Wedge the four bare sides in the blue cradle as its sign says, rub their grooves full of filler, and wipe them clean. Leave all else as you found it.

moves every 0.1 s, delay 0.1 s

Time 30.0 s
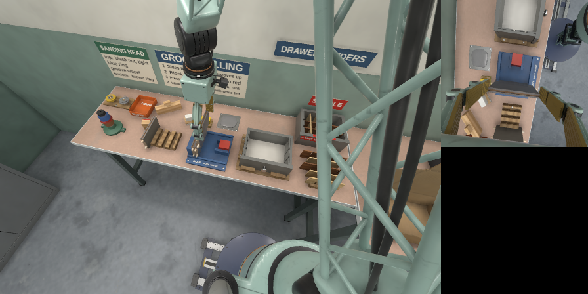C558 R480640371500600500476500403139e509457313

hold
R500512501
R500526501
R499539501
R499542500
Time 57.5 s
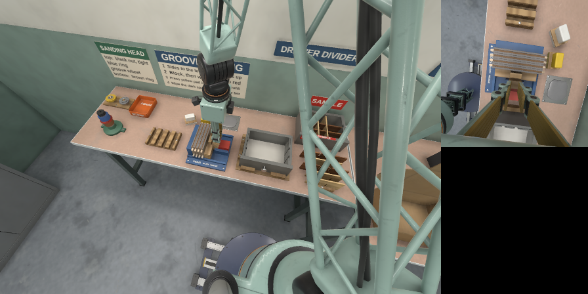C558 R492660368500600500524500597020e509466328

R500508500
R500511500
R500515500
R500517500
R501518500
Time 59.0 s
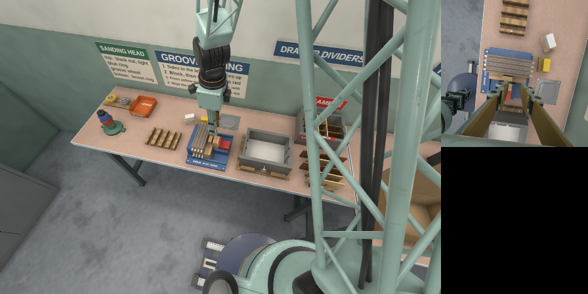C558 R487652381500600499522500598037e510465327

R481491546501498500505
R481497547501498500500
R482506544501498500500
R486523536502498501500
R491536524
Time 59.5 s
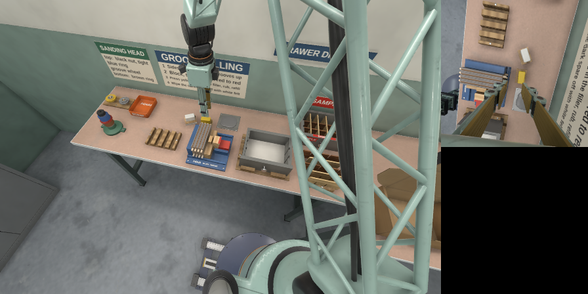C558 R478652403501600498519502598042e507473335

R496536512
R498527504
R500514499
hold
R500500499501500500500
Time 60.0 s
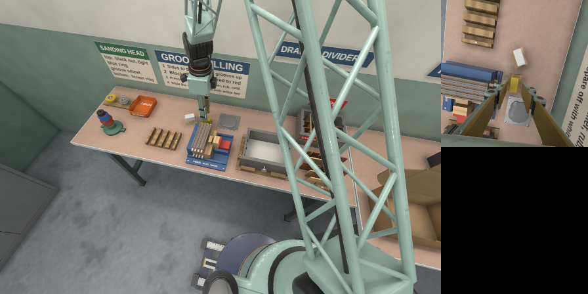C558 R477666407500600500518500598042e502484346

R500500500
hold
R500501500
R500508500
R500516500
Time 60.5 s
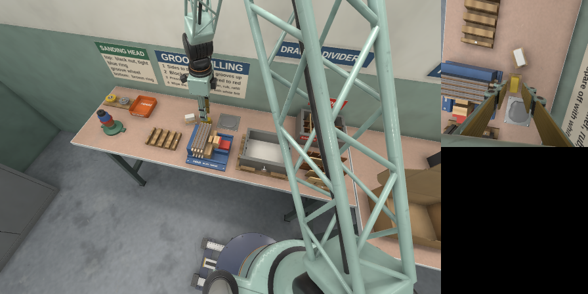C558 R477666408500600500518500598042e502484346

R500522500
R500523500
R500517501
R500510500
R500504500
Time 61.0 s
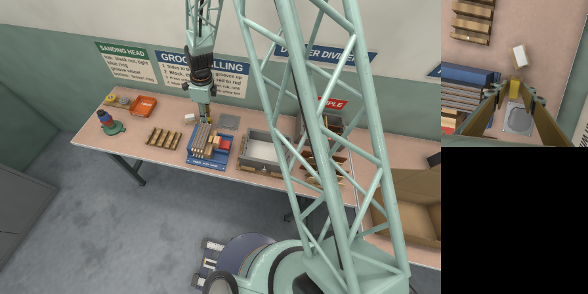C558 R477677408500600500518500598042e500491351

hold
hold
R500501500500500500490
R500501500500500500490
R500501500500500500490
R500501500500500500480
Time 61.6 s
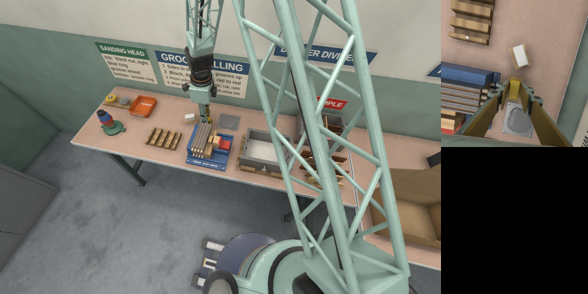C558 R477677408500600500518500598032e500491352

hold
hold
hold
hold
hold
hold
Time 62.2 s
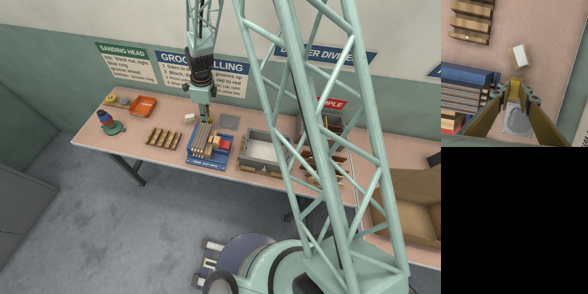C558 R477677408500600500518500598025e500491352

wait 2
R502491500
R506482501
R521480502500501500500
R536487504500502500500
R544494505499503500500
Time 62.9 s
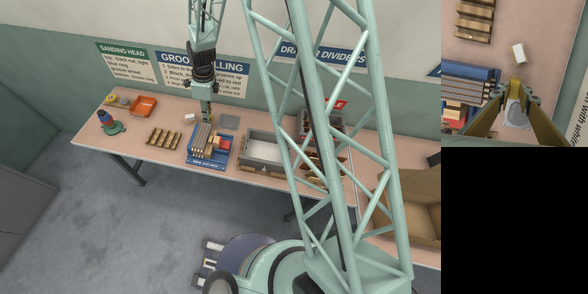C558 R483671408500600501519499598025e507486349

R546498505499503500500
R546502505500503499500
R542502504
R526509503500501498500
R509516501
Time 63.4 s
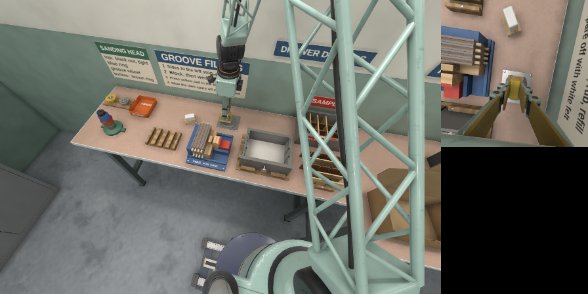C558 R506671411498600500524500597025e522485353

R500516500
R498509500
R500500499
R500503501499500500500
hold
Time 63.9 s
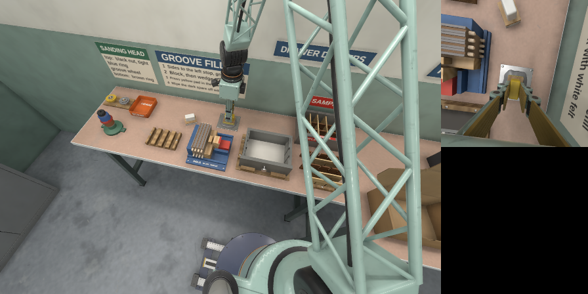C558 R508675411500600501524499597025e521487354

hold
hold
R500502500
R500504500501501501500
hold
